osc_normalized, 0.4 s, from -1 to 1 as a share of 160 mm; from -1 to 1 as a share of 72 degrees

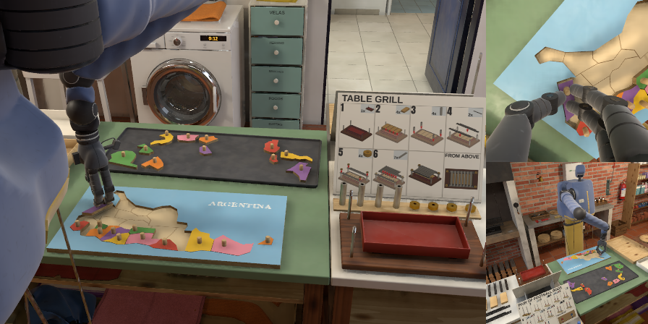R 567 -67 846, -6 -5 -100, -80 -60 8, 2, tips 0 -13 177, 15 14 179, -15 9 177. Base. Camera -636 -547 1670, 86 5 -50, 5 -100 -2

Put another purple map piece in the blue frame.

[0.019, 0.003, -0.035, 0.000, 0.000, 0.000, 1.00, 0.000, 0.000, 0.000, 0.000, 0.000, 0.000, 0.000, 0.000, 0.000, 0.000, 0.000, 0.000]
